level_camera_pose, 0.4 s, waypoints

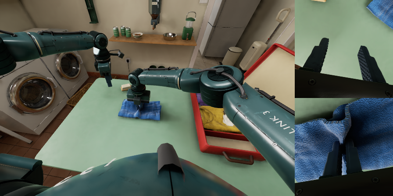R -44 483 392, -1 100 1, 99 1 -15, 8. L -205 368 486, -1 100 0, 22 0 -98, 50. Base. Head 9 46. Camera 506, 0 72 70, 100 0 0
R489621348499600501599501485008 L449592372499600500522500402050 B500500500 E500500

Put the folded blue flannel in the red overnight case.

R495584351499600500599501485005
